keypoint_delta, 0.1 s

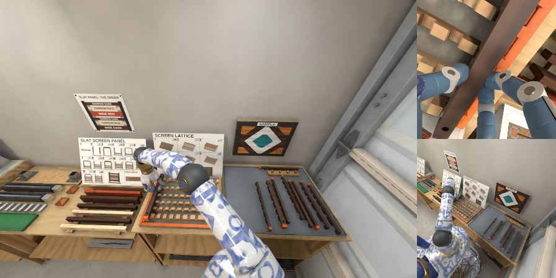R -303 682 455, -2 100 -2, -100 -2 4, 10, tips 0 -28 146, 5 2 147, -5 2 147. Base. Camera 748, 0 60 80, 100 0 0

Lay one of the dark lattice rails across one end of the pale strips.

R500505500519501499483500501t500524489i469482472m531483471 B500500500
